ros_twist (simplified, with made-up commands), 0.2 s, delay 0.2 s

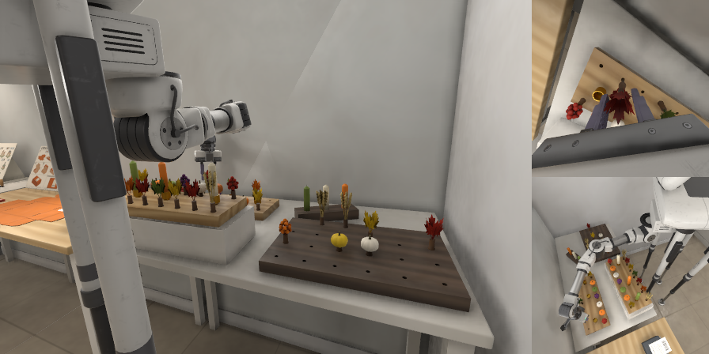R 644 512 116, -9 1 -100, 93 -36 -9, 38. Base. Camera 49 -531 382, 65 72 -23, 73 -68 -5

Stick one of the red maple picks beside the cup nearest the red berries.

twist: {linear: {x: 0.000, y: 0.000, z: -0.023}, angular: {x: 0.00, y: 0.00, z: 0.00}}
gripper: {position: 0.033}
cmd_vel: {linear: {x: 0.000, y: 0.000}, angular: {z: 0.00}}
